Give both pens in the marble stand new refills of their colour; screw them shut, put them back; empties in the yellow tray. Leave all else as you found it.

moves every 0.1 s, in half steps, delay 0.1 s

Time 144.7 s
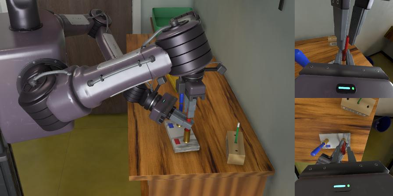C532 R536651471500600500527500404021e519564401 L539661470585537462459499409012e453611566

R498498500500396500500
R498498500500394500500e488478512
R500498500500394498500
R498498500500394498500e486476512
R498500498500394500500
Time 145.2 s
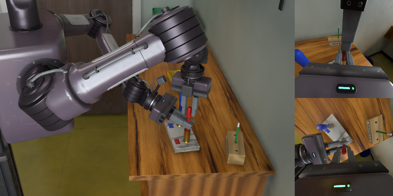C532 R536651471500600500595500468021e515558402 L539661470585537462459499409012e453611566

R498498498500394500500
R498498500500394500500e484478514
R498498500500394500500
R498498500500394500500e492490509
R498500498500394500500
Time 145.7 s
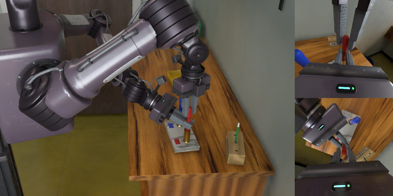C532 R536651471500600500577500564021e511551405 L539661470585537462459499409012e453611566

R498500498500394498500e502502502
R498498500500394498500e506508499
R498498498500394500500
R498498498500394500500e502504502
R496498499500394500500
